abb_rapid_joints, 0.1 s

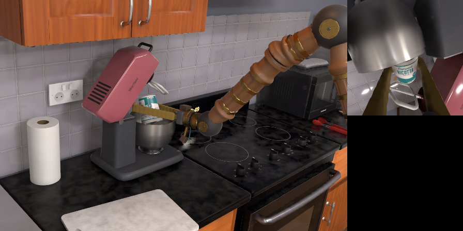R joints -11 23 121 2 -49 8, 1002 182 229, 98 17 -8, -15 98 16, 87. Camera -184 1186 806, 66 -66 -36, -68 -73 8
MoveAbsJ [-10.9,22.7,120.7,1.7,-49.1,7.9], vmax, fine, tool0;
g_MoveTo 86.7;

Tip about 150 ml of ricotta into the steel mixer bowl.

MoveAbsJ [-12.3,22.0,117.0,4.2,-44.5,6.2], vmax, fine, tool0;
g_MoveTo 76.1;
